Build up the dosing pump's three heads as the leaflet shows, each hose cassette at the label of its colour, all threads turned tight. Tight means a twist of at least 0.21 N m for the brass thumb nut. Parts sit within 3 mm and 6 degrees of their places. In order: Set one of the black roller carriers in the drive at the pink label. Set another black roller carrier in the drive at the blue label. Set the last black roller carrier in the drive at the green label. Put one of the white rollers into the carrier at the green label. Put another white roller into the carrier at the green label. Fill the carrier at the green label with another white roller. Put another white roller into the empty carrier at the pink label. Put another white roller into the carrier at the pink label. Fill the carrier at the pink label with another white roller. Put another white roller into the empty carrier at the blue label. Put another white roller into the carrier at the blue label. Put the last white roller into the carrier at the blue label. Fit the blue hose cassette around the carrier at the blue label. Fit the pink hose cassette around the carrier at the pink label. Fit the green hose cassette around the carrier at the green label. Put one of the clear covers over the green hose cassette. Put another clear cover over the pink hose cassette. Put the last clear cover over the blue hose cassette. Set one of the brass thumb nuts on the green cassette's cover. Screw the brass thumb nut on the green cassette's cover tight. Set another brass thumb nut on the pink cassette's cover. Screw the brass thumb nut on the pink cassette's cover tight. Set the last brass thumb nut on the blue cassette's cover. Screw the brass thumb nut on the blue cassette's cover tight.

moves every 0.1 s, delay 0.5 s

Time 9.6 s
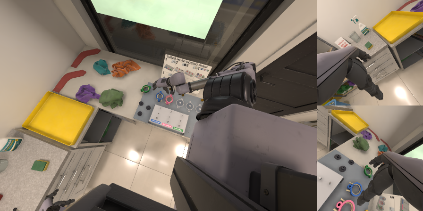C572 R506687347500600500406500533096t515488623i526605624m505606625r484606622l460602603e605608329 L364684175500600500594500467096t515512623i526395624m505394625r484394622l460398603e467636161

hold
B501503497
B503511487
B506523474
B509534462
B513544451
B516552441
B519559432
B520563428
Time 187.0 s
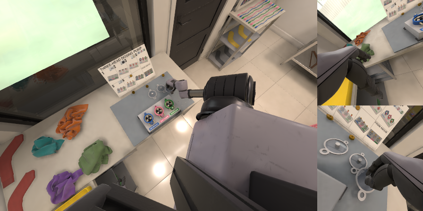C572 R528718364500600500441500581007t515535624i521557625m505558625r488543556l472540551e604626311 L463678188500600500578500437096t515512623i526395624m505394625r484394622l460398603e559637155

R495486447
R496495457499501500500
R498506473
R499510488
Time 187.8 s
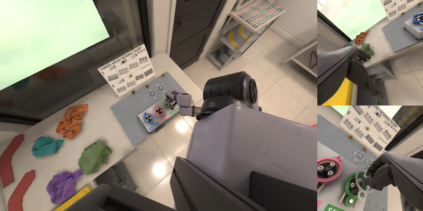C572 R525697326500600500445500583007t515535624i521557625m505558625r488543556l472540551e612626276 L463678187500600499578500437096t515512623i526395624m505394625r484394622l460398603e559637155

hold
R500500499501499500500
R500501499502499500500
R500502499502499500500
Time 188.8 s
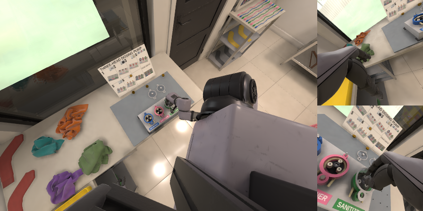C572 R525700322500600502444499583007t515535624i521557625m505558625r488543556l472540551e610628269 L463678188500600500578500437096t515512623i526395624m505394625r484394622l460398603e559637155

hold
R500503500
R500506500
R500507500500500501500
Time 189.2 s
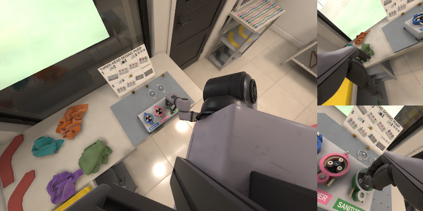C572 R525702322500600502443499582007t515535624i521557625m505558625r488543556l472540551e609628269 L463678188500600500578500437096t515512623i526395624m505394625r484394622l460398603e559637155

R500505500
R500503500
R499501500500499500500
hold
R500500500500500500500
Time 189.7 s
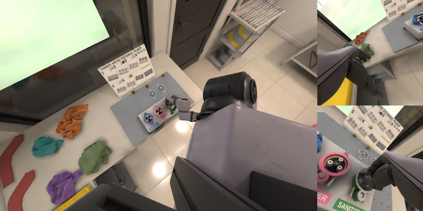C572 R525703323500600502443499582007t515535624i521557625m505558625r488543556l472540551e609628269 L463678188500600500578500437096t515512623i526395624m505394625r484394622l460398603e559637155

R500501500500501500500
hold
R500501501
hold
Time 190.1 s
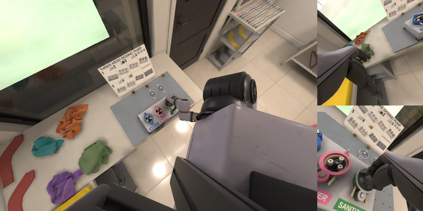C572 R525705322499600502443498582007t515535624i521557625m505557625r488543556l472540551e609629269 L463678188500600500578500437096t515512623i526395624m505394625r484394622l460398603e559637155

R499501500
R499502500
R500502500
hold
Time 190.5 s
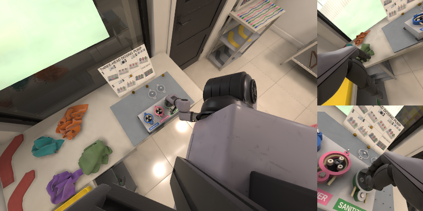C572 R525705322499600502443498582007t515535624i521557625m505557625r488543556l472540551e609629269 L463678188500600500578500437096t515512623i526395624m505394625r484394622l460398603e559637155

hold
R500500500
R500498500
R500497500
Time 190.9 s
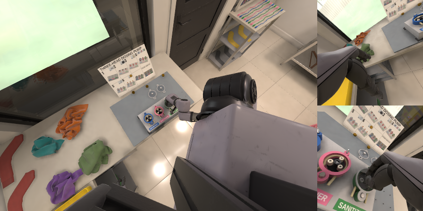C572 R525705323499600502443498582007t515535624i521556625m505557625r488543556l472540551e609629269 L463678188500600500578500437096t515512623i526395624m505394625r484394622l460398603e559637155

R500497500
R500498500
hold
hold
hold
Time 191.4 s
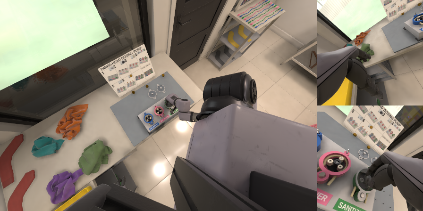C572 R525705323499600502443498582007t515535624i521557625m505557625r488543556l472540551e609629269 L463678188500600500578500437096t515512623i526395624m505394625r484394622l460398603e559637155

hold
R500501500499500500500
R500503500
hold
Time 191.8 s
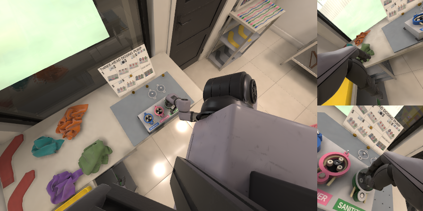C572 R525704323499600502443498582007t515535624i521557625m505557625r488543556l472540551e609628269 L463678188500600500578500437096t515512623i526395624m505394625r484394622l460398603e559637155

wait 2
R501501500
R500501501500501500500
hold
R499501500500500500500
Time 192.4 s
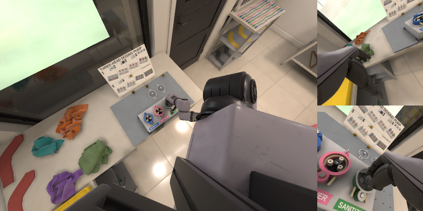C572 R525705323499600501443499582007t515535624i521557625m505557625r488543556l472540551e609629270 L463678188500600500578500437096t515512623i526395624m505394625r484394622l460398603e559637155

R499501500500499500500
hold
R500501500
hold
hold
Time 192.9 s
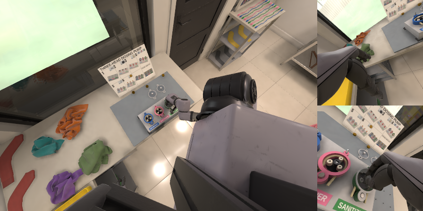C572 R525705323500600501444499583007t515535624i521557625m505557625r488543556l472540551e609629270 L463678188500600500578500437096t515512623i526395624m505394625r484394622l460398603e559637155

hold
Rt501511496i500494498m500495498
Rt500499500i500499500m500499500
Ri500501500m500501500
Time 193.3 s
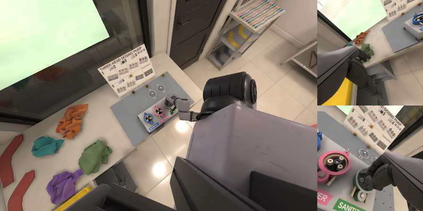C572 R525705323500600501443499582007t515535624i521557625m505557625r488543556l472540551e609629270 L463678188500600500578500437096t515512623i526395624m505394625r484394622l460398603e559637155

hold
Rt500500499i500501500m500501500
Rt500499500i500501500m500501500
Rt500495500i501505500m500505500
Rt500491500i501512499m500510499r500498505l500499504
Rt500488500i501515499m500510500r500499505
Rt500489500i501508500m500506500r500500506l500499505
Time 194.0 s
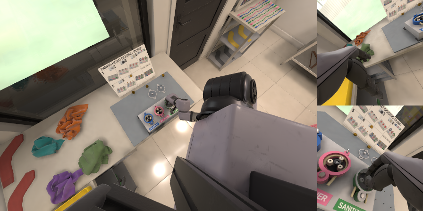C572 R525705323500600501443499582011t515533624i521558625m505559625r488543556l472540551e609629270 L463678188500600500578500437096t515512623i526395624m505394625r484394622l460398603e559637155

Rt500492501i500501501r500499505l500499504
Rr500499505l500499504
Rr500499503
hold
Rt501500501
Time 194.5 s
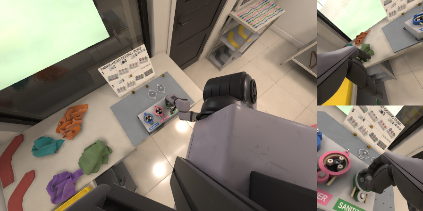C572 R525705323500600501443499582028t515526624i522569625m505568625r488541560l473539554e609629270 L463678188500600500578500437096t515512623i526395624m505394625r484394622l460398603e559637155

hold
Rt501501500
Rt501502500
R500494500
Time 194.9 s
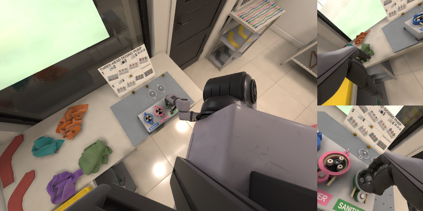C572 R525705323500600501443499582036t515519625i523570626m505570625r489540566l473538559e609629270 L463678188500600500578500437096t515512623i526395624m505394625r484394622l460398603e559637155

R500482500t500502500
R498479505500499500500t500504500i500497500m500497501
R496487513500498500500t500504499i500498499m500499500
R493497520500492500500t500512498i500494499m500496499r500500499l500500499
R492503522500484500500t500502500i500499500m500499500r500500501l500499500
R492510525500478500500t500505499i500497500m500497499r500500499l500500499
R490516530500475500500t500497501i500502501m500500501r500500501l500500501
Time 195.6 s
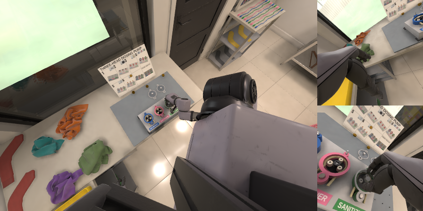C572 R525702323499600501443499582034t516521625i523570626m505570625r489540566l473538559e610628270 L463678188500600500578500437096t515512623i526395624m505394625r484394622l460398603e559637155

R488519536500474500500i500502500
R487519538500475500500i500502500
R487520538500475500500
R487519537500476500500
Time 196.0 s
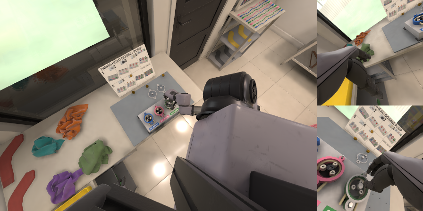C572 R523699330500600501434499575022t515530624i522566625m505567625r489540565l473538559e612626284 L463678188500600500577500437096t515512623i526395624m505394625r484394622l460398603e559637155

R488518535500475499500
R489517533500475499500
R491516528499477500500
R492513522499479500500
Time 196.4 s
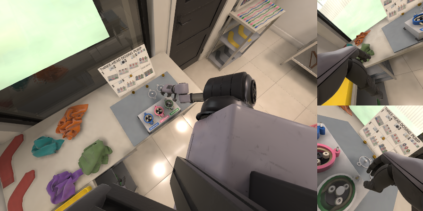C572 R518707344500600500411500546025t515527625i522567625m505567626r489540566l473538560e609623308 L463678188500600500578500437096t515512623i526395624m505394625r484394622l460398603e559637155

R493510517500483500500
R494512515500491500500
R496513512
R497508506
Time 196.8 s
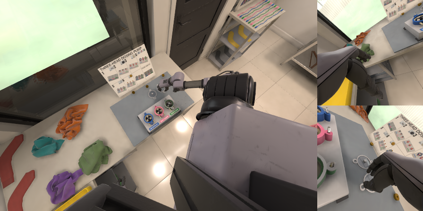C572 R513715359501600501401500513025t515527625i522567625m505567626r489540566l473538560e598623324 L463678188500600500578500437096t515512623i526395624m505394625r484394622l460398603e559637155

hold
R501500500500500500500
hold
R500500500
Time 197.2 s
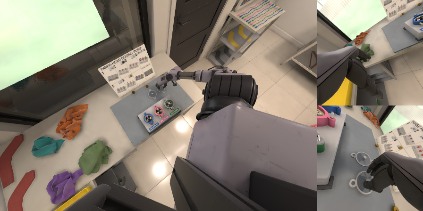C572 R510720367500600500401500490025t515527625i522567625m505567626r489540566l473538560e587625331 L463678188500600500578500437096t515512623i526395624m505394625r484394622l460398603e559637155

hold
hold
R500505500
R500509500t500503500i500499500m500497500
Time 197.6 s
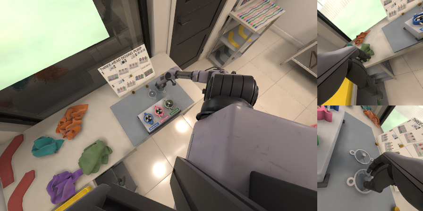C572 R510722369500600500401500490025t515527625i522567625m505567626r489540566l473538560e584627331 L463678188500600500578500437096t515512623i526395624m505394625r484394622l460398603e559637155

R499509500t500506500i500496500m500494500
R500507500m500494500
R500504501t500506499i500495500m500494499
Rt500505499i500495500m500494499
Rt499500500i500495500m500495500
Ri500495500m500501500
